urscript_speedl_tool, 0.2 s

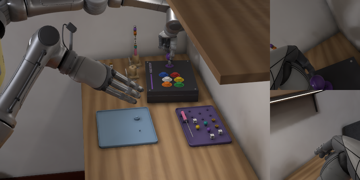R -48 557 1083, 56 66 50, 68 -2 -74, 104, tips 9 -10 133, 25 112 135, 7 113 135, -11 113 131. L 135 810 1849, 0 100 -1, 28 -1 -96, 18, tips 14 -25 134, 16 -73 136, 6 -47 80, -11 -43 72. Base. Camera 1680, -1 47 88, 100 2 0

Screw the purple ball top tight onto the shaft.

speedl(in_tool([0.000, 0.000, 0.000, 0.00, 0.00, 0.00]), a=5) # right
rq_move(0) # right
set_thumb([0.000, 0.000, 0.000]) # right
set_index([0.000, 0.000, 0.000]) # right
set_middle([0.000, 0.000, 0.000]) # right
set_ring([0.000, 0.000, 0.000]) # right
speedl(in_tool([0.002, 0.000, -0.001, 0.00, -0.01, 0.36]), a=5) # left
rq_move(251) # left
set_thumb([0.002, -0.022, -0.008]) # left
set_index([0.003, 0.019, -0.007]) # left
set_middle([0.000, 0.001, -0.008]) # left
set_ring([0.000, 0.000, -0.008]) # left
set_base([0.000, 0.000, 0.00])
